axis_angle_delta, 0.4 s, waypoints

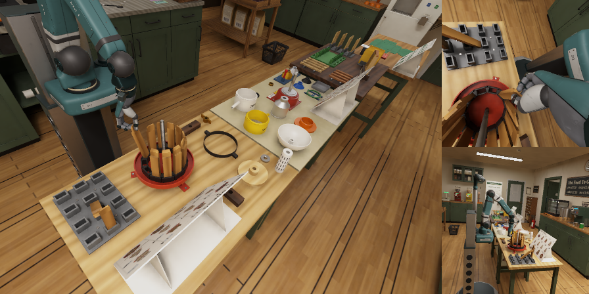R 404 34 1001, 51 31 -80, -68 -42 -60, 2, tips 19 60 115, 23 76 101, 5 78 107. Base. Camera 989 -294 1585, -38 59 -71, 75 65 13

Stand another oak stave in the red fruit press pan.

position: 0.4 0.3 -0.1; gripper: 0.0; thumb: 0.3 1.5 -1.2; index: 0.0 -0.5 0.0; middle: 0.0 -0.3 0.0
